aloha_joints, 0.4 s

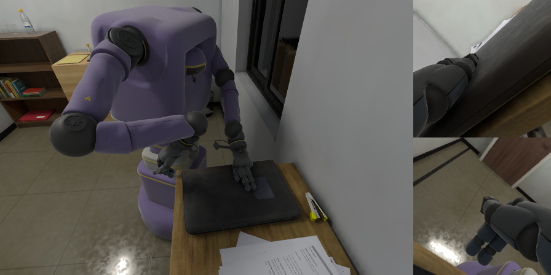R joints 51 71 -73 128 -99 106 38, 258 -371 66, 5 -1 -100, -93 -37 -5, 0, tips 44 84 67, 26 41 107, 7 41 107. L joints 51 -17 -86 46 -2 -16 53, 471 -251 -24, 24 -35 -90, -52 74 -43, 25, tips 48 -89 63, 26 -130 85, 7 -130 85. Torso joints 310. Camera 551 -752 569, -31 73 -61, 93 38 -3
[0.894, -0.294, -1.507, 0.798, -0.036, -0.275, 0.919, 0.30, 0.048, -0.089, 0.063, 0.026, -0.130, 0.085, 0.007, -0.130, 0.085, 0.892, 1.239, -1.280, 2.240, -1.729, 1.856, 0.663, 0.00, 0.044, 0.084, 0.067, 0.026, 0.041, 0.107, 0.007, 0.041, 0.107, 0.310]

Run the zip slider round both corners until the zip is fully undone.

[0.905, -0.304, -1.543, 0.765, 0.007, -0.281, 0.911, 0.12, 0.046, -0.089, 0.063, 0.026, -0.121, 0.094, 0.007, -0.121, 0.094, 1.060, 1.108, -1.510, 2.192, -1.697, 1.851, 0.694, 0.00, 0.044, 0.084, 0.067, 0.026, 0.041, 0.107, 0.007, 0.041, 0.107, 0.309]
